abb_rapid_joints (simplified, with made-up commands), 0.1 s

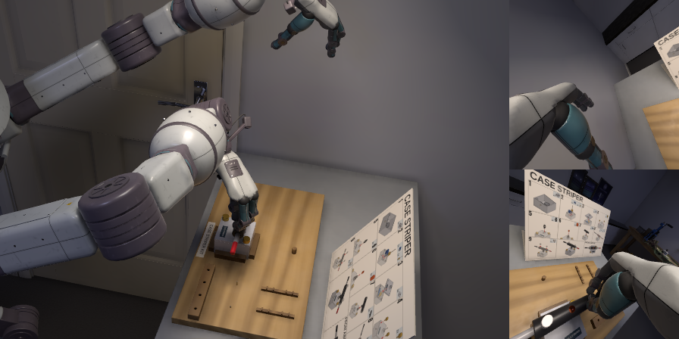R joints 155 21 -112 98 91 -106 138, 752 -66 164, 1 -3 -100, 34 -94 3, 5, tips 21 44 153, 34 70 155, 9 68 154. L joints 149 12 -67 38 53 -105 9, 939 195 477, -16 34 -93, -99 -4 16, 119, tips 21 14 152, 30 -130 154, 6 -130 154. Torso joints 294. Base. Camera 548 -1090 1157, 17 76 -63, 98 -17 6
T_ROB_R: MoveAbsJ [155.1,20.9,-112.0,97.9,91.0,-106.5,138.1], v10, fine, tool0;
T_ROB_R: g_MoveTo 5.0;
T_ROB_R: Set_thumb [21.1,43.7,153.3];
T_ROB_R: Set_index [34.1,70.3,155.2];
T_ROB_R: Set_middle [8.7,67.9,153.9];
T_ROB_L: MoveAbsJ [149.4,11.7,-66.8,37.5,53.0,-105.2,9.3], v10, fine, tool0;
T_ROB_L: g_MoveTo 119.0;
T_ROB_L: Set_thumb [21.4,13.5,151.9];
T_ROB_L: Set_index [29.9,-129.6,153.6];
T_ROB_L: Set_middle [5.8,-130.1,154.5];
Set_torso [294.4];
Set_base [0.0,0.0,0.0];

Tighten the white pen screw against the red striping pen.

T_ROB_R: g_MoveTo 0.0;
T_ROB_R: Set_thumb [24.1,51.7,151.3];
T_ROB_R: Set_index [33.1,64.3,153.2];
T_ROB_R: Set_middle [8.7,67.0,153.1];
T_ROB_L: MoveAbsJ [149.4,11.7,-66.8,37.5,52.9,-105.2,9.3], v10, fine, tool0;
